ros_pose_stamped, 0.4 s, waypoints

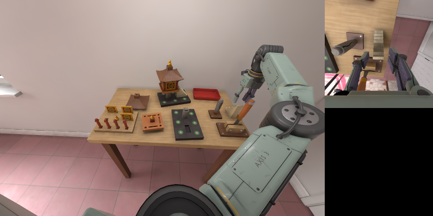R 861 -228 136, 0 0 -100, 37 -93 0, 52. Base. Camera 234 27 547, 69 24 -68, 33 -94 0
pose: {position: {x: 0.8615, y: -0.2278, z: 0.1363}, orientation: {x: -0.982, y: -0.191, z: 0.002, w: 0.000}}
gripper: {position: 0.0517}
base: {forward: 0.0000, left: 0.0000, turn_left: 0.000}

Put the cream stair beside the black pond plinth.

pose: {position: {x: 0.8613, y: -0.2283, z: 0.0745}, orientation: {x: -0.982, y: -0.191, z: 0.001, w: 0.000}}
gripper: {position: 0.0511}
base: {forward: -0.0001, left: -0.0001, turn_left: 0.000}
